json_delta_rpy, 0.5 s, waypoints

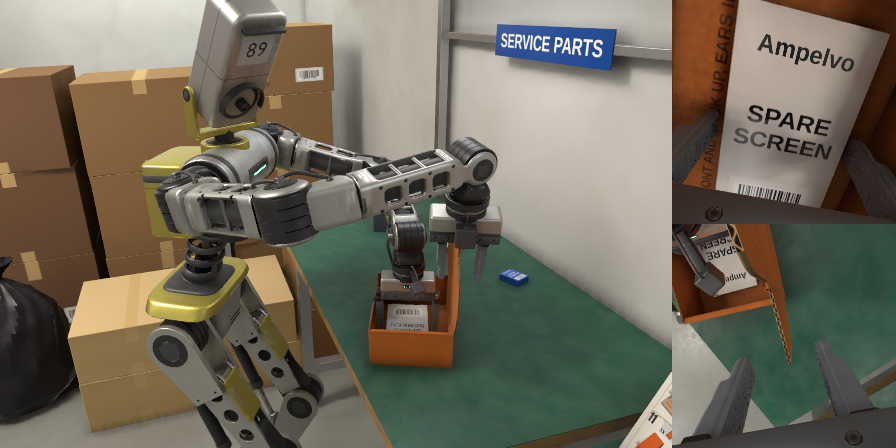R 537 -213 1034, -4 19 -98, 100 6 -3, 50. L 435 -51 818, -1 0 -100, -100 -8 1, 102. Base. Camera 522 -1091 1469, -20 91 -37, 98 21 -4

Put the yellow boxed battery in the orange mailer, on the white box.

{"right": {"position": {"x": -0.1, "y": 0.2, "z": 0.0}}, "left": {"position": {"x": -1.8, "y": 15.6, "z": 94.4}, "rotation": {"roll": 0.3, "pitch": -0.1, "yaw": -0.2}, "grip": 0.90}}
